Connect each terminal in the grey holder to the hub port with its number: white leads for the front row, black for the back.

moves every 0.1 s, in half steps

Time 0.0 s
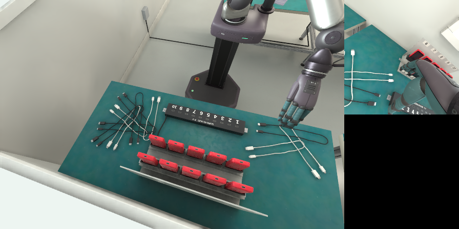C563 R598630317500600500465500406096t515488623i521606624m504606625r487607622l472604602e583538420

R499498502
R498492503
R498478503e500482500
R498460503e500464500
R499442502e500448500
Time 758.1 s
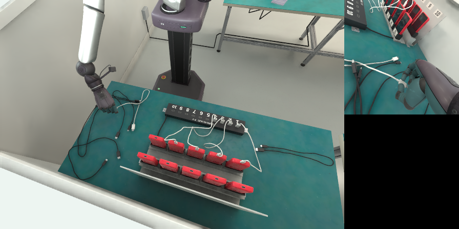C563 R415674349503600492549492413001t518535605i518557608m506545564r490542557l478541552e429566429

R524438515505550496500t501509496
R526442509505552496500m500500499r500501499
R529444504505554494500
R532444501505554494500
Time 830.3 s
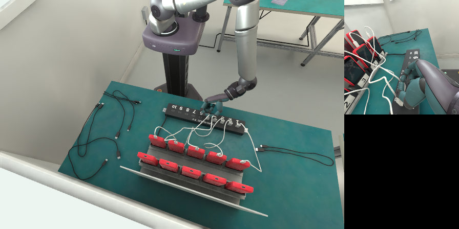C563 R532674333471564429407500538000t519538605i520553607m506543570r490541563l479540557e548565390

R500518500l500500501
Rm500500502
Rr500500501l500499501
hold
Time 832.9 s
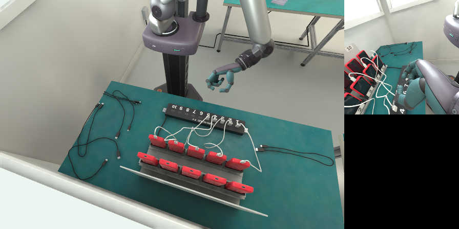C563 R537639347472565429407501538009t518530607i518564608m507543574r490541566l479539559e537537405

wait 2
R499498502
hold
B500504500
B499512500
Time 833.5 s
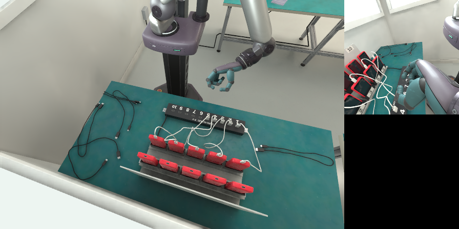C563 R537638347471564429407500538009t518530607i518564608m507543574r490541566l479539559e537537406

B498523500
B496533500
B495541500
B495548500
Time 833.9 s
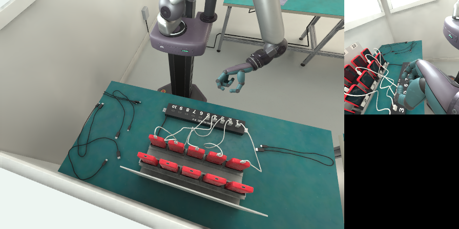C563 R549638345471564429407500538009t518530607i518564608m507543574r490541566l479539559e549537403

B495554500
B494559500
B494562499
B493565499
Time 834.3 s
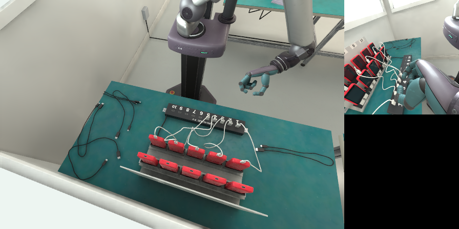C563 R573639340471564429407500538009t518530607i518564608m507543574r490541566l479539559e572537399

B493566500
B493565500
B494563500
B494560500
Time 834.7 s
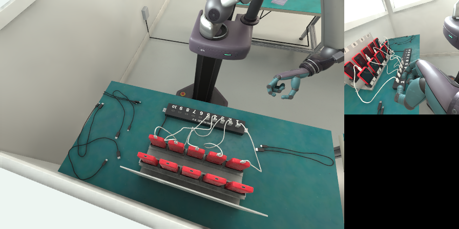C563 R599639335471564429407500538009t518530607i518564608m507543574r490541566l479539559e598537394

B494555500
B495549500
B496542500
B496534500
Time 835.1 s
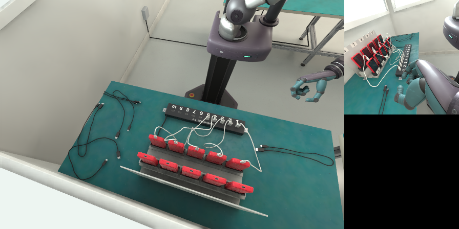C563 R619638331471564429407500538009t518530607i518564608m507543574r490541566l479539559e619537390

B497525500
B498515500
hold
hold
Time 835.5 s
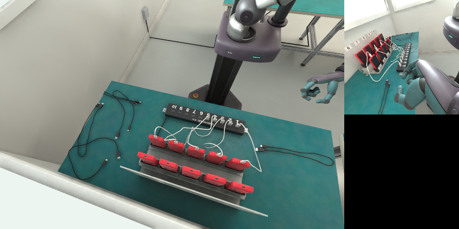C563 R627638330471564429407500538009t518530607i518564608m507543574r490541566l479539559e626537389

R497498500500498500500 B500500500
R496498499499484502500
R494496495498470503500
R488496496496456502500
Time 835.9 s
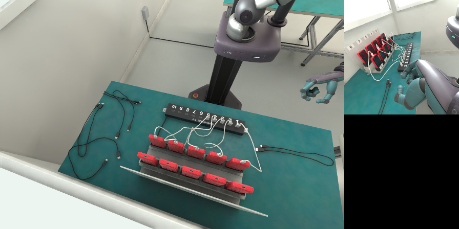C563 R626638329475564427405500533009t518530607i518564608m507543574r490541566l479539559e626536389

R484496495494450501500
R484500495494446501500
R485502494496446502500
R483502493496444502500
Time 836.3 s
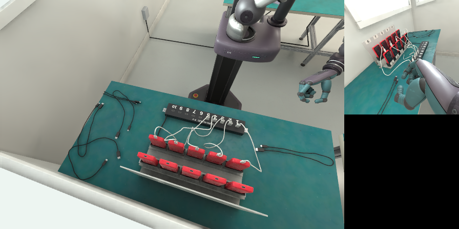C563 R625638328495562421400499506009t518530607i518564608m507543574r490541566l479539559e622532394

R482504491496444502500
R482504491496444499500
R482506491496444499500
R483506490496444499500e491488513
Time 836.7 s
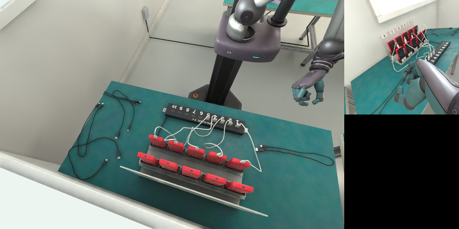C563 R623639326518560422403499477009t518530607i518564608m507543574r490541566l479539559e620529396

R481508489497444500500e492494507
R481508489497444500500e492496497
R481508489498446499500e490500483
R481508489498446499500
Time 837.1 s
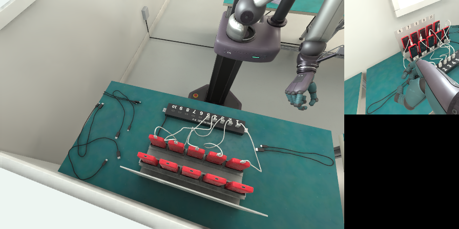C563 R622640324539558429413498450009t518530607i518564608m507543574r490541566l479539559e618528396

R482510487498444499500
R482510487500444500500
R482510487500444500500
R485510487500444500500
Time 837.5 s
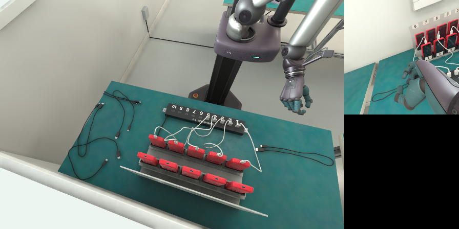C563 R620641322558558442431497428009t518530607i518564608m507543574r490541566l479539559e615529389

R483510485500442500500
R485512487500442500500
R483512485500442500500
R485512484500442500500e455522427
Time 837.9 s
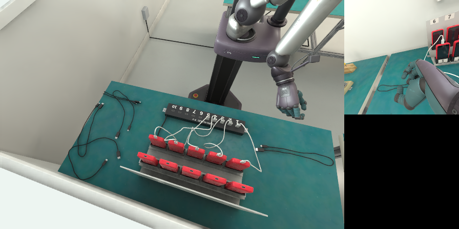C563 R618643320572558462454497411009t518530607i518564608m507543574r490541566l479539559e608531377

R485510484500444500500
R485510484502444501500
R485510484500444503500
R485510484499442504500
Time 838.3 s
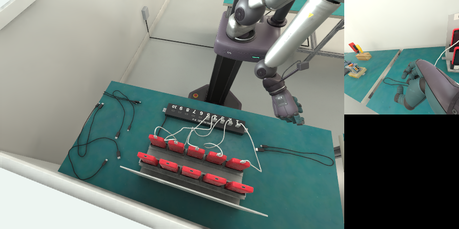C563 R617645318579559484482497402009t518530607i518564608m507543574r490541566l479539559e602535367

R485512484499442504500
R486512485499444504500e476532455
R486512485499444504500e484534458
R486512485500444507500e490536460
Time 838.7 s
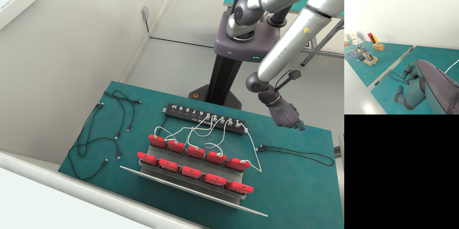C563 R615647316579560507511497401009t518530607i518564608m507543574r490541566l479539559e597539360

R487510483498444506500
R489512484497444508500
R489512484497446508500
R491512486497446508500
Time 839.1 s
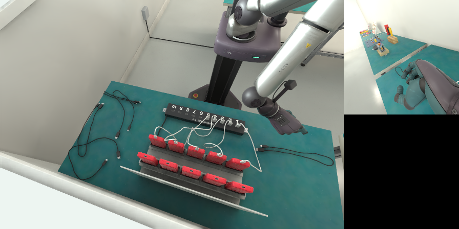C563 R613649314572563529540497408009t518530607i518564608m507543574r490541566l479539559e596544355

R491512486494446508500
R491512486494446508500
R492512484492444507500
R492512487492444507500
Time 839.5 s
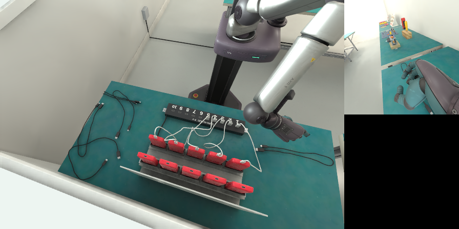C563 R612651312558567546564497423009t518530607i518564608m507543574r490541566l479539559e595550350

R492512487491446508500
R494512488490446507500
R494512488490446507500
R496512489488446506500e514544481
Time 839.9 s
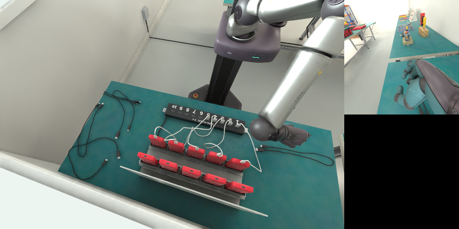C563 R610653310541572557583496445009t518530607i518564608m507543574r490541566l479539559e596556346

R496512489486446505500
R494512491486448505500
R494512491485448504500
R494514491485448504500
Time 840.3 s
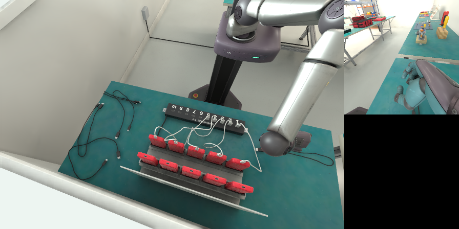C563 R609656309522577560595496470009t518530607i518564608m507543574r490541566l479539559e598562344

R496514492483446503500
R495514494483446500500
R495514494483446500500
R494514495481448499500
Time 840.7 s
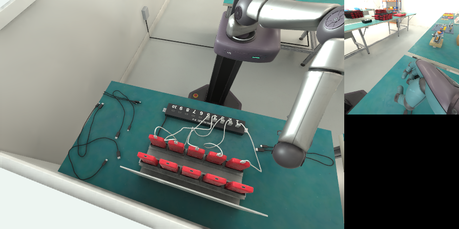C563 R607658307505582557600495498009t518530607i518564608m507543574r490541566l479539559e600567342

R494512495482448497500
R495512496481448496500
R495512496482448494500
R495514496482448494500
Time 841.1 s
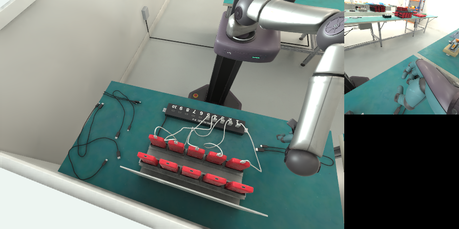C563 R606660306492587548596495526009t518530607i518564608m507543574r490541566l479539559e602571342

R494516498482448491500
R492514497483448490500
R492514497484448488500
R494514498484448488500
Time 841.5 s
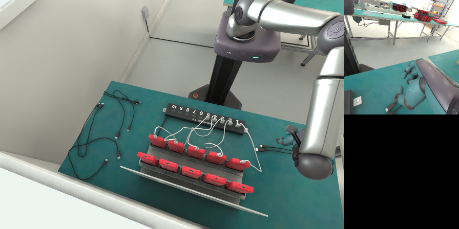C563 R605663304484592537586494551009t518530607i518564608m507543574r490541566l479539559e604573342

R494516498483450485500
R493516500485450484500
R491514498485450484500
R491514498486448482500
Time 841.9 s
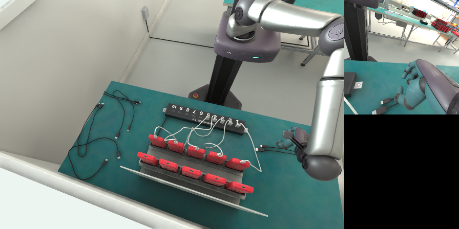C563 R604666303484596525569493572009t518530607i518564608m507543574r490541566l479539559e606574342

R493514500489448482500
R493516500490450480500
R493518500490450480500
R493518500491450478500
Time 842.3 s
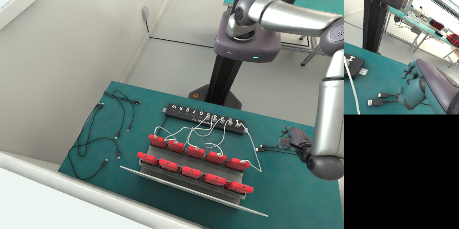C563 R603669302488598515546492588009t518530607i518564608m507543574r490541566l479539559e608575343

R493518500493450480500
R491528498495454479500
R491538498496460482500
R493534500498472486500
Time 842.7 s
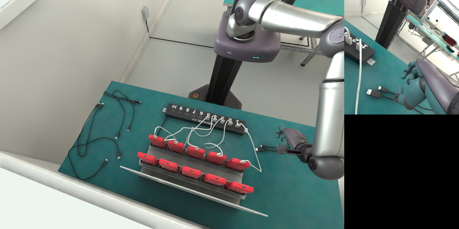C563 R603673302496599510522491597009t518530607i518564608m507543574r490541566l479539559e608577343

hold
hold
hold
hold
hold
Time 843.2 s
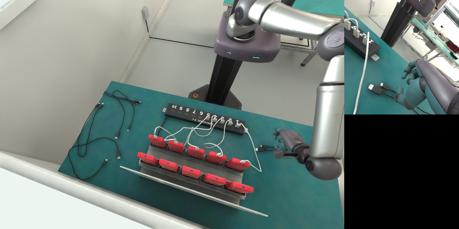C563 R602675301499600509515491598009t518530607i518564608m507543574r490541566l479539559e608579342

R486518499500498500500
R474538498500496500500
R470554497498494499500
R474558498
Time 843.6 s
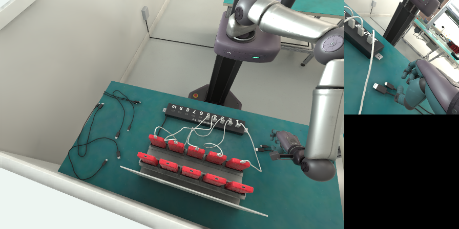C563 R600680301499600509514491599009t518530607i518564608m507543574r490541566l479539559e607582341

R483554500
R490544500
R494530501
hold
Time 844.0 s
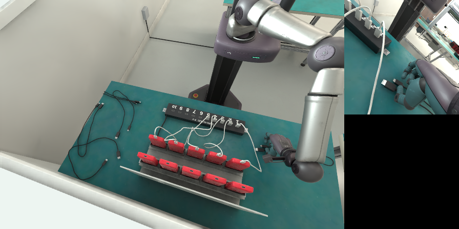C563 R598687300499600509512492599009t518530607i518564608m507543574r490541566l479539559e606587339

hold
Rt500505500i500495500
hold
Ri501495500
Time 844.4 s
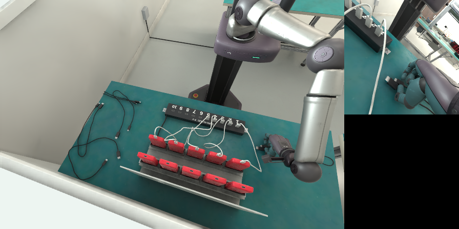C563 R598688300499600508512492599004t518533607i518561608m507543574r490541566l479539559e606588339

Ri501495500
Ri501495500
Rt500502500i500495500
Rt500500499i500498499
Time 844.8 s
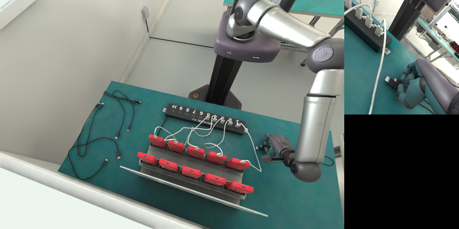C563 R598688301499600508512492599001t518534607i519557609m507543574r490541566l479539559e606588339

Rt500504497i500495497m500500498r500500498l500501498
R499500504i501495497m500500497r500500497l500500497
R501498518m500500497
R503498537t500504498m500500497r500500497l500500498
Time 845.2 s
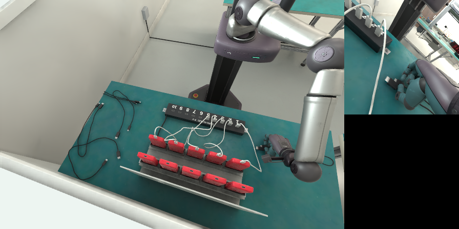C563 R598688301499600508512492599001t518533607i519557608m507543571r490541563l479539557e606588339

R505498551t500503499i500496499m500500497r500500497l500501498
R506498556
R505500544t500501499i500499499m499500500r499500500l501500500
R501500528t500499500i500504499m500500502r500500502l501499502
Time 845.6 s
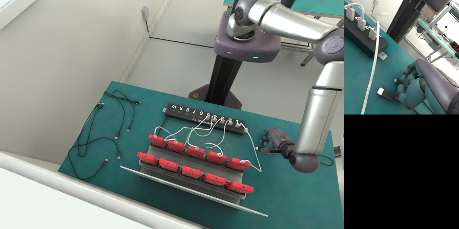C563 R599688308499600508512492599001t517533607i518556609m506543568r490540561l479540555e610582342

Rt500497499i499507499m500500502l500498503
Rt500497500m500500502r500500502
Rm500500502r500500502l500500502
Rm500500502
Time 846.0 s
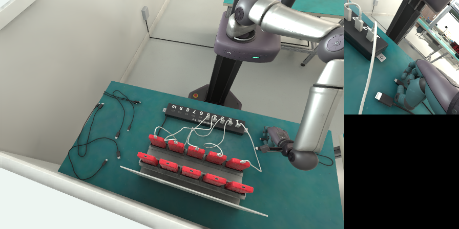C563 R599688310499600508512492599008t517530606i518563608m506543572r490540564l479538558e611582343

R497504500m500500502r500500502
R496512502m500500502r500500502l500501501
R496512502
hold
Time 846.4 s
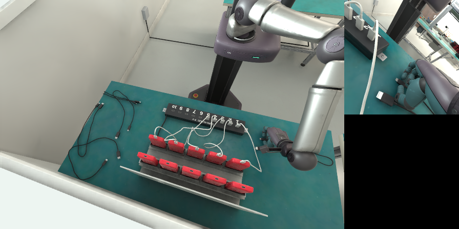C563 R598689309499600508512492599007t517531605i518564608m507543574r490540566l479539559e611582342

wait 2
Rt501504501i501495500
hold
Ri501495500
Ri500495500
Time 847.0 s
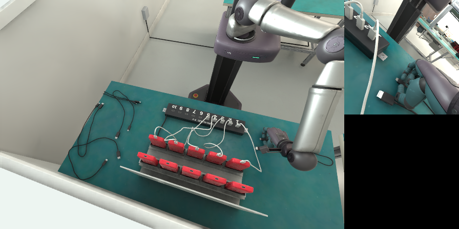C563 R598689309499600508512492599003t517533606i519559608m507543574r490540566l479539559e610582342

Ri500499500
Rt501502499i501496498r500500499
Rt501507497i501493496m500500497r500500497l500500497
Rt502510495i502489493l501500497
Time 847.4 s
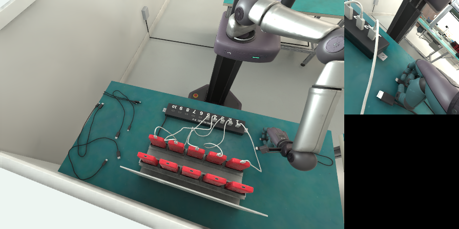C563 R598689309499600508512492599001t517534605i519557608m507543573r490540565l478539559e610583342

Ri502490494m500500497r500500497
Rt501511495i502488494m500500497r500500497l501501498
Rm500500497l500500498
Rm500500497r500500497l500500498
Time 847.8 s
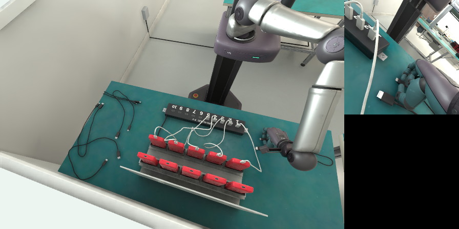C563 R598689309499600508512492599001t517534606i518557608m507543569r491540561l479540555e610582342

Rm500500497l500500498
Rm500500497r499500497l500501498
hold
R498500506m500501498r500501498l500501498
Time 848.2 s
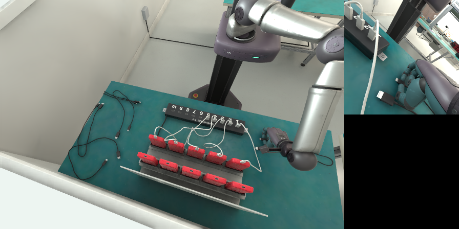C563 R598689309499600508512492599001t517534606i518557608m507543565r490540558l478541553e610583342

R498492506
R498482506
R499472504m500501498r499501499l500501499
R499464502
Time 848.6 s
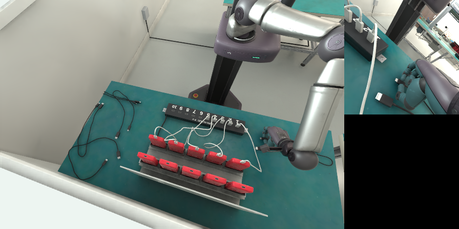C563 R598687310499600508512492599002t517534606i518557608m507545563r490541557l478542551e611581343

R499460502
R499464502r500502499
R500474503
hold
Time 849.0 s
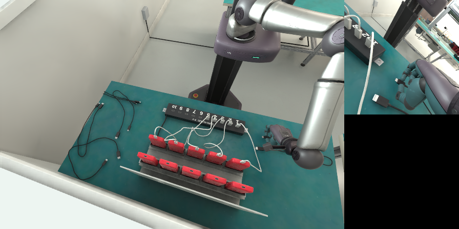C563 R598682310499600508512492599002t517534606i518557609m507545562r490543556l478542551e611577344

hold
hold
hold
R496466502499508494500t502516490i503484489m500500501e482468501
R492438501498516486500t503518489i504483488e469442505
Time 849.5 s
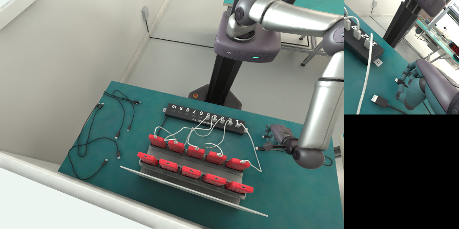C563 R599680310500600508514492599002t517534606i519557609m507545563r490543556l478542551e611576344

R486418499494526478500t503520488i504481487
R480416497491534471500
R477420491488538469500
R472424484487540468500
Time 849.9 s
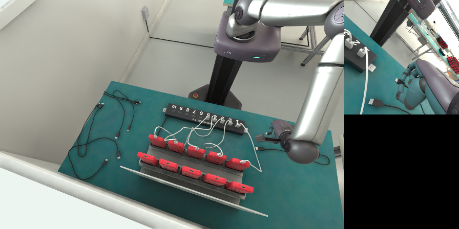C563 R596668308515599502529493595002t517534606i518557609m507545563r490543556l478542551e603564345

R469428482485540467500
R465430480484540468500
R463430476482540467500
R461430472481540469500
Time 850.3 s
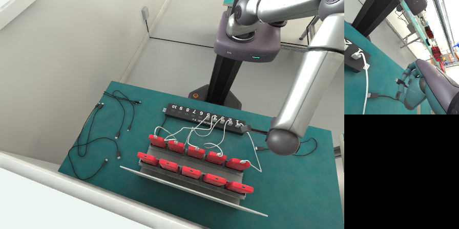C563 R592657304530595489547495588002t517534606i518557609m507545563r490543556l478542551e593554347

R458432469480540470500
R458434466477540471500
R456438465475540474500
R456438462473540475500
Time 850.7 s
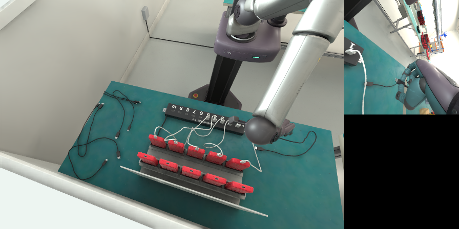C563 R586647298540587471564496577002t517534606i518557609m507545563r490543556l478542551e584547349

R454440461472540477500
R454442461471540476500
R454444458469540477500
R452446457468540479500
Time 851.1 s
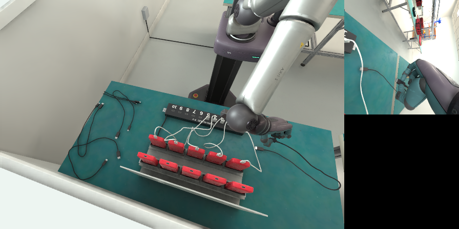C563 R580638291541576450578498562002t517534606i518557609m507545563r490543556l478542551e576541353

R453448456467540481500
R452450454467540483500
R452452454466540485500
R453454453465538487500
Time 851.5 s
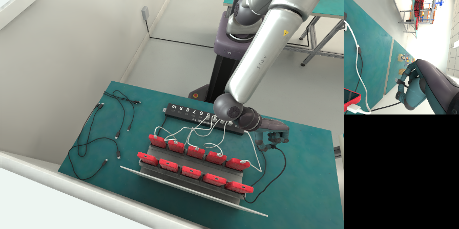C563 R573630283535563430590500544002t517534606i518557609m507545563r490543556l478542551e571537356

R453456453464538488500
R454460451464538488500
R454462451463540490500
R454466451463540493500
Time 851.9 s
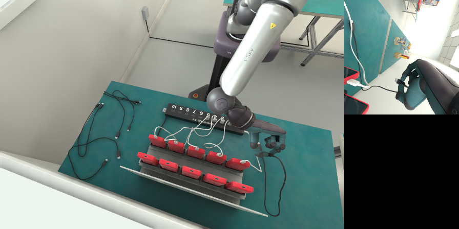C563 R565624274522546414597501526002t517534606i518557609m507545563r490543556l478542551e567535358

R455468450462540494500
R455472450462540497500
R456476448463540500500
R460482450462540502500
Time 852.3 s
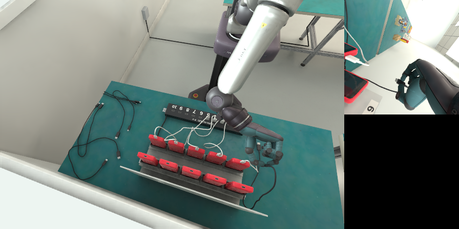C563 R558619266504529404600503505002t517534606i518557609m507545563r490543556l478542551e565535359

R461488452462540504500
R463496453462538504500
R466512452465536507500
R467524453470532507500
